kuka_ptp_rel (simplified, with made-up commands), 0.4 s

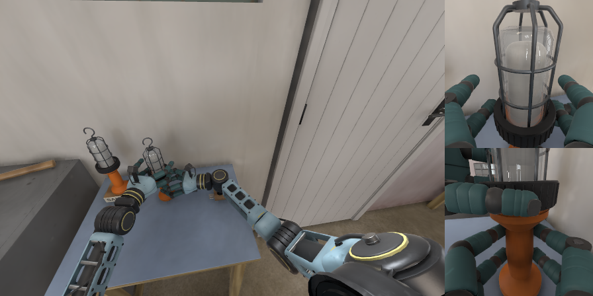R joints 24 12 -15 69 101 -51 4, 616 -49 74, 49 87 -8, 87 -49 0, 26, tips 18 -20 130, 19 22 131, -19 22 131, -19 -20 131. L joints 23 6 -32 91 23 -24 85, 630 -42 154, 80 -59 -11, -59 -81 0, 98, tips 19 57 131, 19 -57 131, -19 -38 132, -19 49 131. Torso joints 648. Base. Camera 129 -42 581, 69 -38 -61, -48 -88 0

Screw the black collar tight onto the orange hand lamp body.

R: PTP_REL {A1 0.01, A2 0.05, A3 0.03, A4 0.06, A5 0.02, A6 -0.03, A7 0.08}
R: GRIP(11.3)
R: SET_thumb({thumb_x 0.9, thumb_y -1.7, thumb_z 1.3})
R: SET_middle({middle_x 0.0, middle_y -0.2, middle_z -1.1})
R: SET_ring({ring_x 0.0, ring_y -1.1, ring_z 1.0})
L: PTP_REL {A1 -9.10, A2 -5.09, A3 2.23, A4 7.97, A5 -10.46, A6 -2.91, A7 0.81}
L: GRIP(97.8)
L: SET_middle({middle_x 0.0, middle_y -2.1, middle_z -0.3})
